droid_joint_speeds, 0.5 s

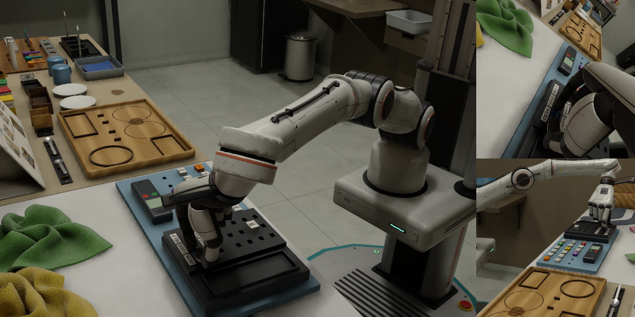R joints -15 57 32 -85 136 62, 756 58 57, 0 0 -100, -22 -98 0, 6, tips 24 47 155, 25 85 157, 9 64 89, -15 60 79, -31 59 72. Torso joints 324. Camera 1193 679 655, -57 -67 -47, -77 64 2

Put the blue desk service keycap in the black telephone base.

[0.02, -0.06, 0.04, -0.02, 0.02, -0.04, 0.92, 0.000, -0.013, 0.002, -0.004, 0.015, 0.004, 0.000, -0.004, 0.014, 0.001, -0.001, 0.009, 0.001, -0.004, 0.010, 0.000]
